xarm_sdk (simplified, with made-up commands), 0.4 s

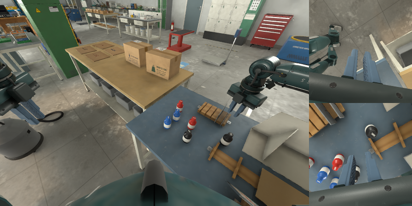R 456 -352 212, -1 0 -100, -90 -44 1, 20. L 330 349 325, 0 0 -100, 100 0 0, 13. Base. Head 0 43. Camera 112 0 587, 73 0 -68, 0 -100 0
right.set_servo_cartesian([456.2, -351.6, 212.3, 179.6, 0.3, -63.9])
right.set_gripper_position(155)
left.set_servo_cartesian([329.7, 349.3, 325.4, 179.8, -0.2, 89.7])
left.set_gripper_position(97)
base.move(0.0, 0.0, 0.0)
head.move(-0.1, 42.9)

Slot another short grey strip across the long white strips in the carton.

right.set_servo_cartesian([536.0, -353.5, 147.4, 179.9, -0.2, -47.4])
left.set_servo_cartesian([329.9, 349.4, 325.5, 179.8, -0.2, 89.8])
base.move(-0.1, 0.1, 0.0)
head.move(0.0, 42.9)
